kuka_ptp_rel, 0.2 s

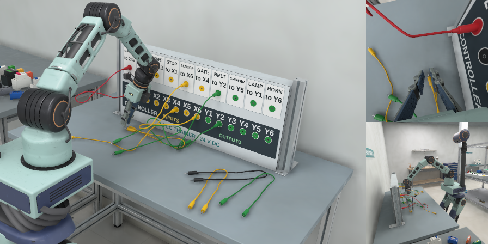R joints -11 51 -6 83 34 51 -109, 598 171 47, -2 36 -93, 100 6 0, 19. Torso joints 347. Base. Camera -715 -863 796, 79 46 -41, 52 -85 6

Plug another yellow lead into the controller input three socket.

PTP_REL {A1 -0.69, A2 0.32, A3 -0.22, A4 -0.08, A5 -0.54, A6 -0.24, A7 0.37}
GRIP(13.0)
